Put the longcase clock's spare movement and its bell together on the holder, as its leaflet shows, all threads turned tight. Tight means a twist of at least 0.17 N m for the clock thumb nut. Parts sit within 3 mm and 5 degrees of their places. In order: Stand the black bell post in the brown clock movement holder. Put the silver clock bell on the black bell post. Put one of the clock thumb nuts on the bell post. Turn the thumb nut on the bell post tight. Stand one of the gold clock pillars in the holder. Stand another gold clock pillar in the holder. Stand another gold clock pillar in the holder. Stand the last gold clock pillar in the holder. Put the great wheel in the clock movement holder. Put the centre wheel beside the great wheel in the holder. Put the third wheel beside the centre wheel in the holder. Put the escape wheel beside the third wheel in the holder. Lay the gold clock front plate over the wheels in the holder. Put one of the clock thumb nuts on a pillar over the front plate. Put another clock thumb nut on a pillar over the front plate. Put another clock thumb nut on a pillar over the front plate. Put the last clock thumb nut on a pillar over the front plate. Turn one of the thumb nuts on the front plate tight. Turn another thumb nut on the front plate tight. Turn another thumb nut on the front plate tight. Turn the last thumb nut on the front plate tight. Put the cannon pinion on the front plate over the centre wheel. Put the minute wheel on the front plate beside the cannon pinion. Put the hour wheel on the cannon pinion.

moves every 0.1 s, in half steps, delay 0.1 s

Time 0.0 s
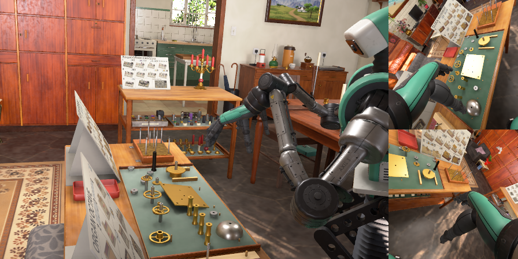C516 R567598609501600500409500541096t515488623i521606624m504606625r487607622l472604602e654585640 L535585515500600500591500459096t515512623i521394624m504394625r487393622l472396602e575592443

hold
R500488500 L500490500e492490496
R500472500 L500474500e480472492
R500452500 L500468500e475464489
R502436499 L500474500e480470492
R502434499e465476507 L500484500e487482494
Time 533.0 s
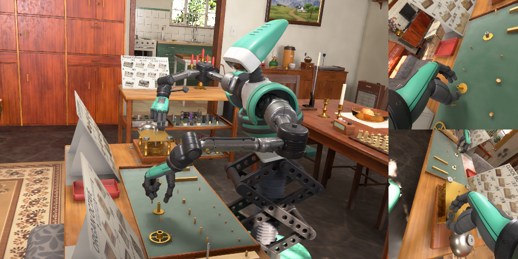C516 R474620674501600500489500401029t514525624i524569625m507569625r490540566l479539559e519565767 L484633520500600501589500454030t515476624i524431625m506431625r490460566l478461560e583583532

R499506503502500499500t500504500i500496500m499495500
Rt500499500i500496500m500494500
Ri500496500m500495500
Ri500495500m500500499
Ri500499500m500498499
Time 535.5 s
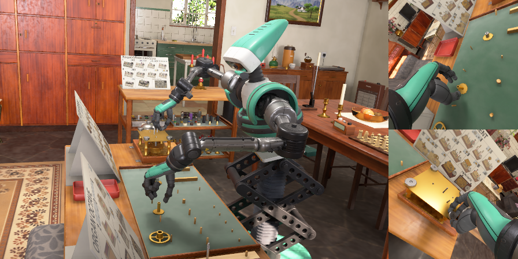C516 R474621674501600500409501459011t507532622i525558624m499559624r489543556l478542551e518559765 L484633521500600501589500454030t515476624i524431625m506431625r490460566l478461560e583583532

hold
Rt514524492i497489496m503487494
Rt502508498i499495498m495495498
Rt497501499i501498499m493500500
Rt498500499i501499499m496501500
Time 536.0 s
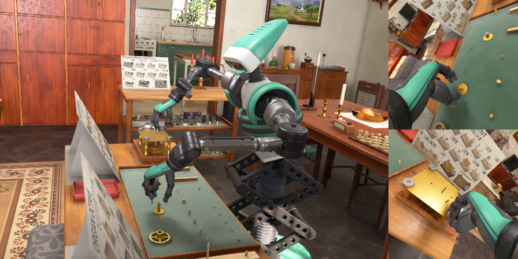C516 R473621674501600500408501460015t507530623i524561624m502560625r489543556l478542551e518558765 L484633520501600501589500454030t515476624i524431625m506431625r490460566l478461560e583583532

R504500494499494498500t501499500i500501500m498501500
R503500497499476498500t502499500i500502500m499502499
R502500499500456500500t505495501i500507501m500506500r500499502l500499501e516504518
R501500502500434500500t507495501m503508500r500498506l501498505
R499498503500420500500t507496502i499505501m505508501r500499504l501499504
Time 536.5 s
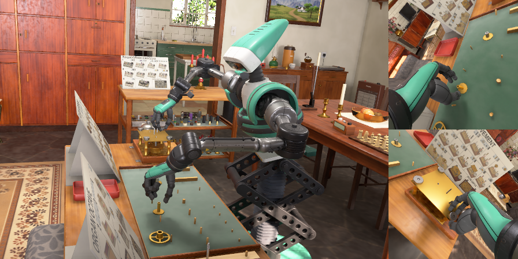C516 R474621673501600501419501441024t509526623i525565625m500566625r490542557l478541551e519559767 L484633520500600501589500454030t515476624i524431625m506431625r490460566l478461560e583583532

R499498503499414498500t504499501i499503501m505502501r501497504l501498504
R497498503497414499500m504500500r501498504l501498503
R498498501497424499500i500501500
R502500499497438499500m501500500l500500502
R508500498498460501500r500500502
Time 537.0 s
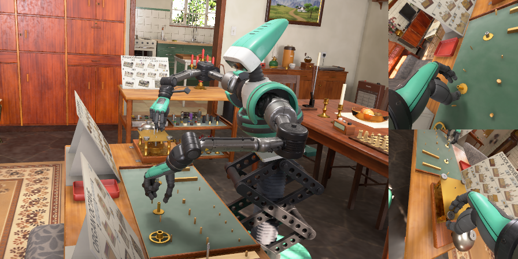C516 R473621674501600501477501403028t514524624i524569626m505566624r491539564l479538557e520564768 L484633521501600501589500454030t515476624i524431625m506431625r490460566l478461560e583583532

Rm502505502l500500501e494498494
Rm502506502r499501501l500500501
R499500498501500497500
Rm500504501r500501501
Rm500502500
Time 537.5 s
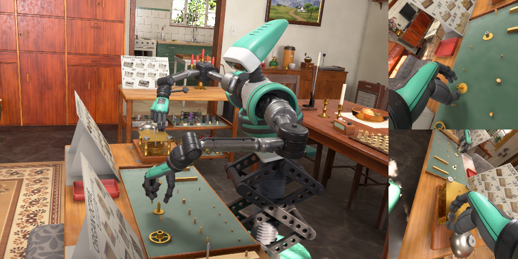C516 R474621674501600500489500401031t514524624i524569625m507570626r490540566l478539559e518564767 L484633520500600501589500454030t515476624i524431625m506431625r490460566l478461560e583583532

Rt501502500i500498500m499499500
R499500503t501505500i500495500m499494500
R497502503t500505500i500495500
Rt500505500i500495500m499493499
R499500503t500499500i500495500m500494499
Ri500495500m500494500
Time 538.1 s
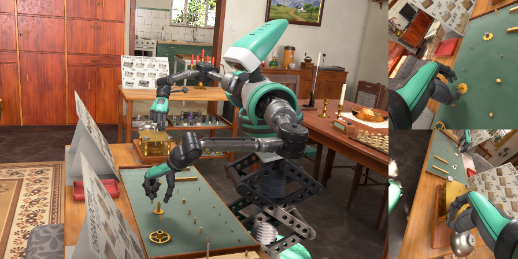C516 R473621674502600500489500401020t515528625i524563626m506564626r490541566l478539559e518564767 L484633520500600501589500454030t515476624i524431625m506431625r490460566l478461560e583583532

Rt500503499i499499499m500499499
Rt500510498i499496498m500497498r500500498
Rt502521494i498491497m499492496r500500497l501501498
Rt503531488i497484494m499485493
R502498499500512500500t504533486i497482493m499483492r500500497l501501497
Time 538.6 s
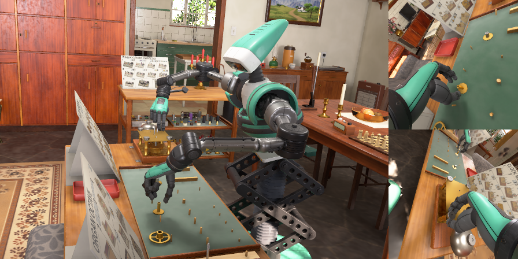C516 R473621674502600500489500401017t515530624i524562625m506563625r490541565l479539559e518564767 L484633520500600501589500454030t515476624i524431625m506431625r490460566l478461560e583583532

R502498499500530500500t502525491i498486495m500487494r500500497
R502498499501540502500t502524491l500500498
R504498499501542502500r500500497l500500498
R504498499500542500500t505525491i498488496l500500498
R502498499500542500500t508525491r500500497l500501498
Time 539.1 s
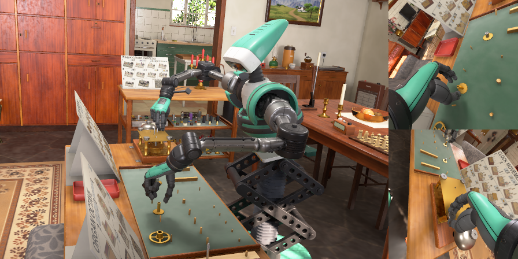C516 R474621674501600500465501406016t511531624i524560625m507563625r491541561l479540555e521563769 L484633520500600501589500454030t515476624i524431625m506431625r490460566l478461560e583583532

R502498499500540500500t510527489i497489495m498484493l500501498
R502498499500542500500t512531487i497487495m498482492r499501498l500501498e501484496
R501498497502542499500t514534484i497486494m498480490
R501498497502542499500t516534484i497486494l500501499
R503500497500544500500t518535484m498479489r500501499
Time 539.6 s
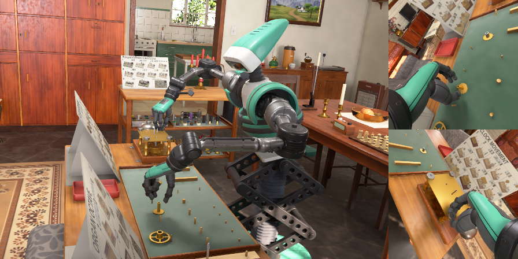C516 R474621674501600500434501425014t506532623i525557624m507564626r490541557l478541552e522560769 L484633520500600501589500454030t515476624i524431625m506431625r490460566l478461560e583583532

R501498497500544500500t520534484
R503498495502544499500
R499500496502542499500t517535483i497490495m494476488r500501499e479484475
R497500499500530500500t509534484i497490496m494473487
R502500506t495517492i497488496m494482492
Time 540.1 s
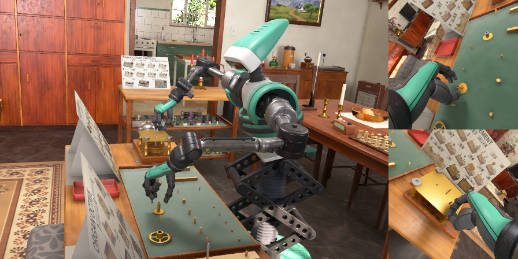C516 R474621672501600500411501454000t525549618i523554623m511561624r490542556l478542551e518557765 L484633520500600501589500454030t515476624i524431625m506431625r490460566l478461560e583583532

hold
Rt496516491i498483493m499483492
Rt497515492
Rt495508496i498486495m499487494r500500501l500499501
Rt493491503i497498498m498498498r500497503l501498503
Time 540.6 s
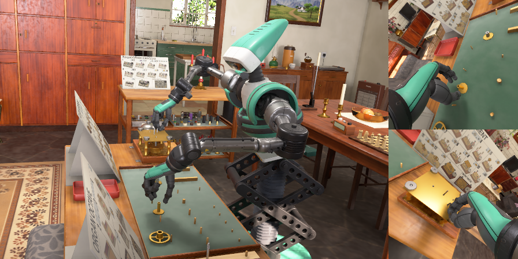C516 R473621672500600500409500459000t524552618i526557625m508559625r490543556l478542551e517557764 L484633520501600501589500454030t515476624i524431625m506431625r490460566l478461560e583583532

R509502508501500497500t491476506i498508500m498508500r500498506l501498505
R509502508501498497500t491473506i500510500m499510500r500499508
R508502510501484497500t490470507m499510500r500500506
R502506512501464497500t489472505i499505500m500505500r500500504l500500502
R498502507499440498500t495488501i499502500m500501500
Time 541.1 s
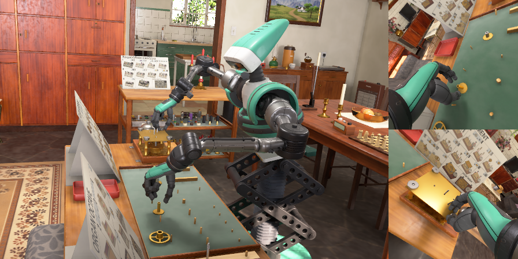C516 R474621672501600501410501456023t518530623i525567625m506569625r490540564l479540556e518557765 L484633520500600501589500454030t515476624i524431625m506431625r490460566l478461560e583583532

R499498503500422500500t500501500l500500502e518514523
R500498500498414501500t502505500l500500502
R498498501498414501500t502505500
R499498503497422499500
R500500500497434499500e484512489
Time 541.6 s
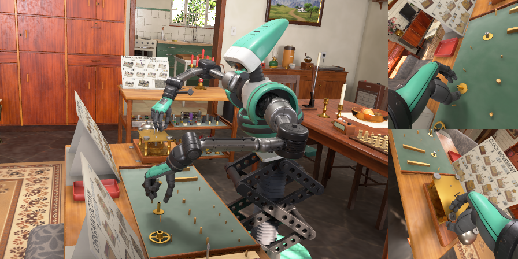C516 R473621674501600501462502407030t515524624i524569625m505568625r490540566l478539559e520563769 L484633520500600501589500454030t515476624i524431625m506431625r490460566l478461560e583583532

R505500496497452499500m501502501
hold
Rm501506502
Rm501506502
hold
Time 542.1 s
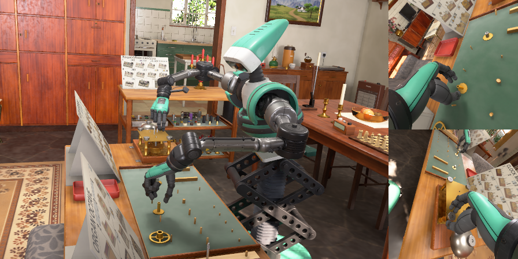C516 R474621674501600500489500401029t515524624i524569625m506566625r490540566l478539559e519564767 L484633520500600501589500454030t515476624i524431625m506431625r490460566l478461560e583583532

R498500501t500505500i500496500m500496501
R497502503m499494500
R497502505502500499500t500505500i500495500m499493499
Rt500499500i500495500m499493499
Ri500495500m500499500
